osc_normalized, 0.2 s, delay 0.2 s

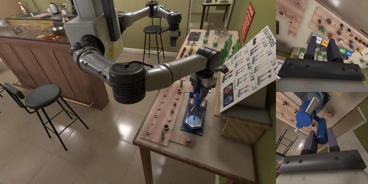R 574 -245 288, 0 0 -100, 67 -74 0, 28. L 418 299 283, 0 0 -100, -16 99 0, 29. Base. Camera 472 -793 751, -25 72 -65, 97 24 -10

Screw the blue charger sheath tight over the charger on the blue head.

[-0.001, -0.003, 0.000, 0.002, -0.001, -0.649, 0.54, 0.000, 0.000, 0.000, 0.000, 0.000, 0.000, 0.38, 0.000, 0.000, 0.000]
